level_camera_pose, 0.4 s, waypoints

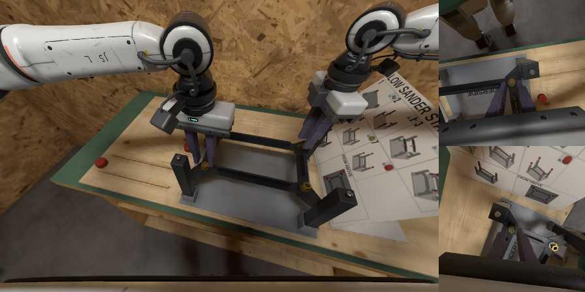R 243 333 302, 0 100 0, 1 0 -100, 27. L -38 333 235, 1 100 0, -97 1 25, 27. Base. Head 0 50. Camera 504, 0 77 64, 100 0 0
R561583325500600500501500400027 L490583309501600500403501525027 B500500500 E500500

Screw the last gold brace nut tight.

R560578321500600500568500427027 L492578314500600500412500453027
